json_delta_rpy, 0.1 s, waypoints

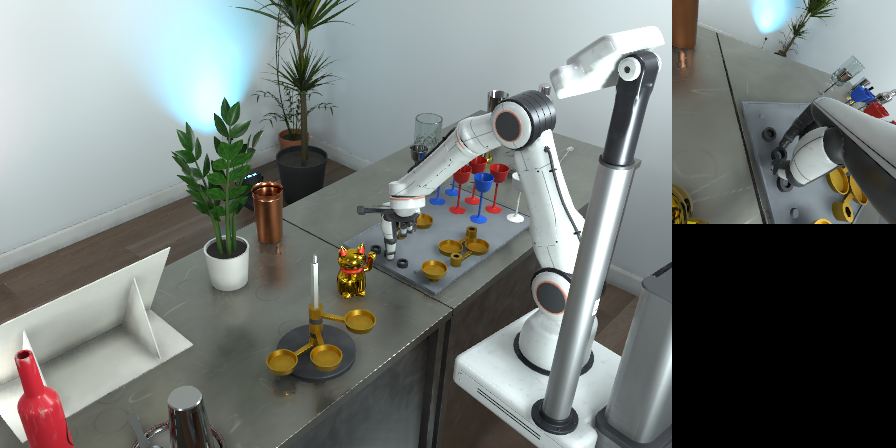R 640 -37 39, 1 -1 -100, 80 -60 1, 11, tips 22 43 177, 22 89 178, 9 62 97, -14 57 86, -30 57 77. Base. Camera -532 1072 1115, 67 -52 -53, -61 -79 0

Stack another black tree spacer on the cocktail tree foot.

{"arm": {"position": {"x": 0.0, "y": 0.0, "z": 40.0}, "rotation": {"roll": 0.0, "pitch": 0.2, "yaw": 0.0}, "grip": 0.00, "thumb": {"thumb_x": 0.5, "thumb_y": 13.0, "thumb_z": -4.0}, "index": {"index_x": 1.4, "index_y": -12.0, "index_z": -4.0}, "middle": {"middle_x": 0.0, "middle_y": 0.0, "middle_z": -4.0}, "ring": {"ring_x": -0.5, "ring_y": 1.0, "ring_z": -4.0}, "little": {"little_x": -0.1, "little_y": 1.1, "little_z": -3.1}}, "base": {"forward": 0.1, "left": -1.0, "turn_left": 0.0}}
